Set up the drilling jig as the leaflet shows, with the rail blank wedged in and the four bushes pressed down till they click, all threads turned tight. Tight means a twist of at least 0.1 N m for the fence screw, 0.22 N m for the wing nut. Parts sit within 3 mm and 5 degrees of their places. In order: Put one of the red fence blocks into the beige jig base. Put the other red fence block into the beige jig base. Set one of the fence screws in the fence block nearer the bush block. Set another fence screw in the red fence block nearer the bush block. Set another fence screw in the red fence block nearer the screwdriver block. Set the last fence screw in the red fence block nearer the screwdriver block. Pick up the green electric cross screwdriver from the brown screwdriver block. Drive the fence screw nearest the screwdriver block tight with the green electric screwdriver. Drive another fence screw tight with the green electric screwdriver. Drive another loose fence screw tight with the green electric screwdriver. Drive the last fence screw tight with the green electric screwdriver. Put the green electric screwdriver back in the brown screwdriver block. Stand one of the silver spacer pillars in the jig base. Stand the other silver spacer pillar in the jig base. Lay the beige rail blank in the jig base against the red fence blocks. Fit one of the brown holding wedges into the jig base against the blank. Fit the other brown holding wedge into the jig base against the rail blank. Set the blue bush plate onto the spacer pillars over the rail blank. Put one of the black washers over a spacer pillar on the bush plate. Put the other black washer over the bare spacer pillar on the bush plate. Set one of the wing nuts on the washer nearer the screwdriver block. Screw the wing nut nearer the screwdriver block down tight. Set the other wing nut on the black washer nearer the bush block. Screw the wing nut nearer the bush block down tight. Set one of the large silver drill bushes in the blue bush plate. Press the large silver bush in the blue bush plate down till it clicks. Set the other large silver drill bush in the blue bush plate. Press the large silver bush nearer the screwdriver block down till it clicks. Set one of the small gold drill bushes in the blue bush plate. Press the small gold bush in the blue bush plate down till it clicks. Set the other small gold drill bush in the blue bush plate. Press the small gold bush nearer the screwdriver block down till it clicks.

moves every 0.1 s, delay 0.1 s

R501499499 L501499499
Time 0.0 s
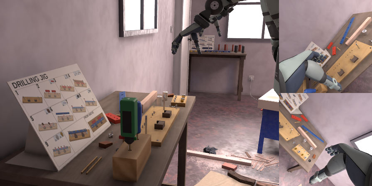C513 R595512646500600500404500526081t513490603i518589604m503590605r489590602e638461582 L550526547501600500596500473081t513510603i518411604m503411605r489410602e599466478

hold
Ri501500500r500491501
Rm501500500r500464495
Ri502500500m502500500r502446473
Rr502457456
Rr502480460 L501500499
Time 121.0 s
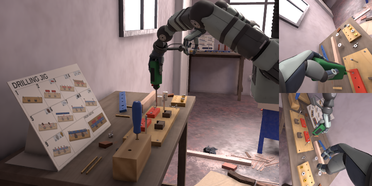C513 R567533624500600500403500475021t513522605i520557606m506556606r492534555e648505646 L523553588490599496523499403032t526484604i515437606m503441605r490446601e555490501

hold
hold
Lt493464486i502526491r500503500
L500508497
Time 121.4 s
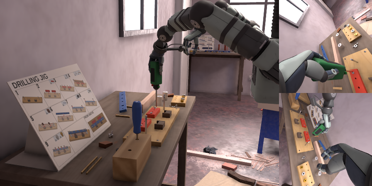C513 R567533624500600500403500475021t513522605i520557606m506556606r492534555e648505646 L523553588490599497523499403032t526484604i515437606m503441605r490446601e555491501

hold
L501503499
L502505498t493463486m500509497r501502499
hold
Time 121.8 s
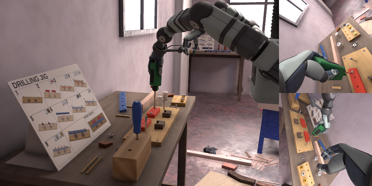C513 R566533624500600500403500475021t513522605i520557606m506556606r492534555e648505646 L522555588490599496523498403033t526485604i517437606m504441605r489446602e555491501

L501506497
L500507497i500526492r500504499
L500508497
hold
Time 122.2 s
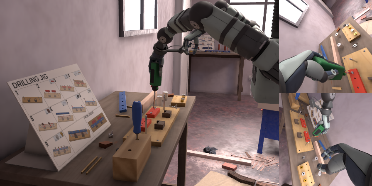C513 R567533624500600500403500475021t513522605i520557606m506556606r492534555e648505646 L523555588489599497523499403033t525485604i517436606m503441605r490445602e554491500

hold
L500508497498500499500
hold
hold
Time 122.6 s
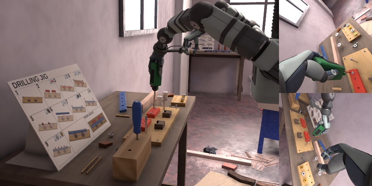C513 R567533624500600500403500475021t513522605i520557606m506556606r492534555e648505646 L523555589489599497523500403033t525484604i516436605m503441605r489446602e554491501

L501509496
hold
hold
hold
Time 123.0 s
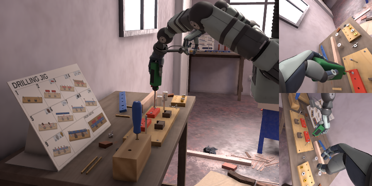C513 R567533624500600500403500475021t513522605i520557606m506556606r492534555e648505646 L523555589490599497523500403033t525484604i516436605m503441605r489446602e554491500

hold
hold
hold
hold
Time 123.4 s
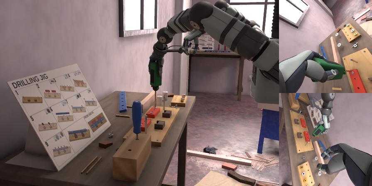C513 R567533624500600500403500475021t513522605i520557606m506556606r492534555e648505646 L523555588490599497523500403033t525484604i516436605m503441605r489446602e554491500

hold
L500508497
hold
hold
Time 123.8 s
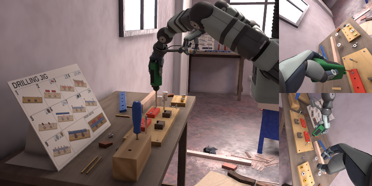C513 R567533624500600500403500475021t513522605i520557606m506556606r492534555e648505646 L523555588490599497523499403033t525484604i516437605m503441605r489445602e554491501

hold
hold
hold
hold
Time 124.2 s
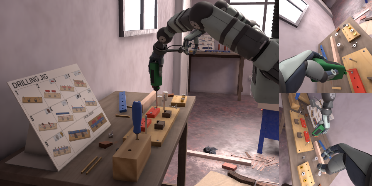C513 R567533624500600500403500475021t513522605i520557606m506556606r492534555e648505646 L523555588490599496523498403033t525484604i516437605m503441605r489445602e554491501

hold
Lt495463486r501505498
hold
hold
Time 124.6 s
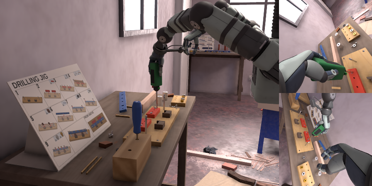C513 R567533624500600500403500475021t513522605i520557606m506556606r492534555e648505646 L523555588491599496523498403033t525484604i516437605m503440605r489445602e555491501

hold
hold
hold
hold
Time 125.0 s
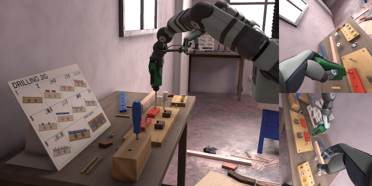C513 R567533624500600500403500475021t513522605i520557606m506556606r492534555e648505646 L523555588491599495523497403033t525484604i516437605m503441605r490446602e555491501

hold
hold
hold
Lt496463486r500503499
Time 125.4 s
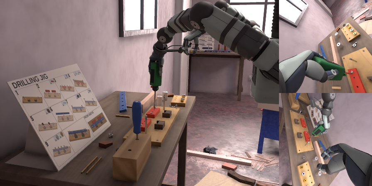C513 R567533624500600500403500475021t513522605i520557606m506556606r492534555e648505646 L523555588490599495523498403033t525484604i516437605m503441605r490446601e555491501

hold
L501508497
hold
hold
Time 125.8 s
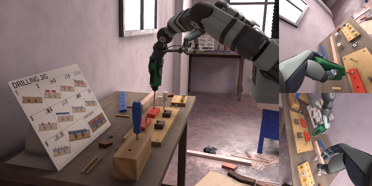C513 R567533624500600500403500475021t513522605i520557606m506556606r492534555e648505646 L523555588490599496523499403033t525484604i516436605m503441605r489446601e555491501

hold
hold
hold
hold
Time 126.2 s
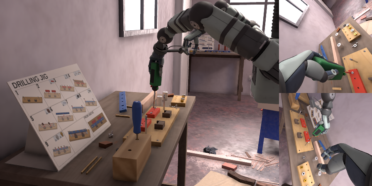C513 R567533624500600500403500475021t513522605i520557606m506556606r492534555e648505646 L523555589489599497523499403033t525484604i516436605m503441605r489446601e554491501

hold
hold
hold
L500509496
